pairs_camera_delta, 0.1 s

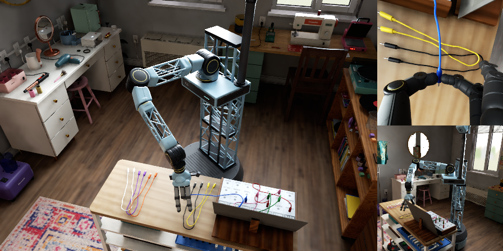R -9 383 1644, 21 85 49, -14 52 -84, 4, tips 0 -16 158, 30 97 176, 0 11 160, -30 99 175. Base. Camera 1410, 0 -77 -63

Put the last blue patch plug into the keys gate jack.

position x=+11 y=-23 z=-13 rotation rx=+0.5 ry=+9.5 rz=+7.6 grip=-4 thumb thumb_x=+0 thumb_y=+17 thumb_z=-11 index index_x=+0 index_y=-1 index_z=+0 middle middle_x=+0 middle_y=-26 middle_z=-18 ring ring_x=+0 ring_y=-3 ring_z=+1
